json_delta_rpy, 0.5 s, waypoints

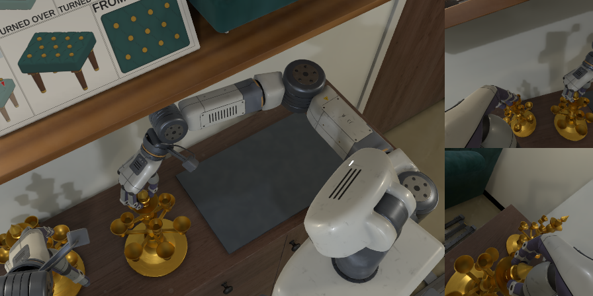R 514 131 298, 0 -1 -100, 4 100 -1, 21, tips 15 29 124, 24 65 125, 7 65 125, -10 40 60, -21 39 54. L 400 361 522, 0 -34 -94, -100 0 0, 96, tips 15 12 123, 21 -106 124, 4 -106 125, -13 -107 122, -28 -104 102. Base. Camera -28 391 1351, 41 -39 -83, -68 -73 1

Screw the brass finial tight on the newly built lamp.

{"right": {"position": {"x": 0.7, "y": -0.5, "z": -1.2}, "rotation": {"roll": 0.3, "pitch": -0.5, "yaw": -51.4}, "grip": 0.06, "thumb": {"thumb_x": 0.8, "thumb_y": 8.8, "thumb_z": -2.0}, "index": {"index_x": -0.2, "index_y": -4.0, "index_z": -1.2}, "middle": {"middle_x": 0.1, "middle_y": -3.7, "middle_z": -1.3}, "ring": {"ring_x": -0.9, "ring_y": 1.6, "ring_z": -2.0}, "little": {"little_x": 0.4, "little_y": 1.0, "little_z": -1.4}}, "left": {"position": {"x": 0.2, "y": 0.4, "z": -1.2}, "rotation": {"roll": 0.0, "pitch": 0.1, "yaw": 0.0}}}
